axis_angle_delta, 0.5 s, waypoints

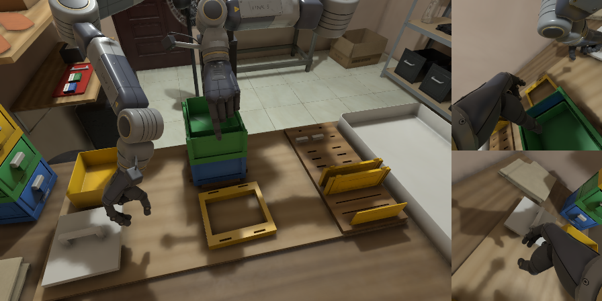R 630 -327 105, 15 22 -97, 8 -98 -21, 34, tips 15 22 124, 24 71 126, 6 71 126, -10 40 66, -21 39 59. L 501 -102 249, 7 1 -100, -100 5 -7, 69, tips 15 11 123, 17 -103 125, 5 -43 76, -10 -40 66, -21 -40 59. Base. Camera 980 -164 627, -70 12 -70, 19 98 -2

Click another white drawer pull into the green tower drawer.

right position: 0.0 0.0 0.0; gripper: 3.4; thumb: 0.0 0.0 0.0; index: 0.0 0.0 0.0; middle: 0.0 0.0 0.0; little: 0.0 0.0 0.0
left position: 0.0 0.1 1.2; rotation: -0.91 -0.35 -0.23 0.1; gripper: 5.3; thumb: 0.0 -1.0 0.1; index: -0.2 1.5 0.0; middle: 0.1 -0.1 -0.1; ring: 0.0 0.0 0.0; little: 0.0 0.0 0.0
base: 0.0 0.0 0.0
